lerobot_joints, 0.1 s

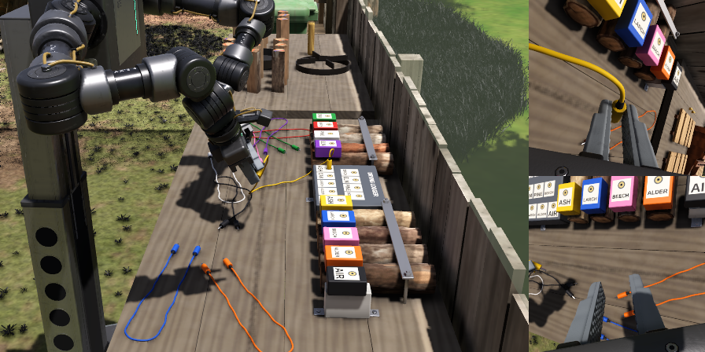R joints 63 78 -61 115 -64 5 -69, 477 -402 1144, 34 41 -85, 33 -89 -31, 27. L joints 84 -3 -120 105 -26 -54 18, 471 -137 1039, 54 -53 -66, 17 -69 70, 13. Torso joints 919. Base. Camera 589 -1634 1701, -6 91 -42, 100 7 0
{"right_j1.pos": 62.8, "right_j2.pos": 77.9, "right_j3.pos": -60.7, "right_j4.pos": 115.2, "right_j5.pos": -63.7, "right_j6.pos": 4.6, "right_j7.pos": -69.4, "right_grip.pos": 24, "left_j1.pos": 83.5, "left_j2.pos": -3.1, "left_j3.pos": -120.1, "left_j4.pos": 105.4, "left_j5.pos": -26.1, "left_j6.pos": -53.5, "left_j7.pos": 18.2, "left_grip.pos": 11, "t1.pos": 919.1, "forward.pos": 0.0, "left.pos": 0.0, "turn_left.pos": 0.0}

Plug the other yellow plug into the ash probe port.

{"right_j1.pos": 62.7, "right_j2.pos": 77.9, "right_j3.pos": -60.7, "right_j4.pos": 115.1, "right_j5.pos": -63.6, "right_j6.pos": 4.6, "right_j7.pos": -69.5, "right_grip.pos": 24, "left_j1.pos": 87.9, "left_j2.pos": -6.1, "left_j3.pos": -125.2, "left_j4.pos": 103.8, "left_j5.pos": -27.1, "left_j6.pos": -55.0, "left_j7.pos": 11.8, "left_grip.pos": 0, "t1.pos": 919.6, "forward.pos": 0.0, "left.pos": 0.0, "turn_left.pos": 0.0}
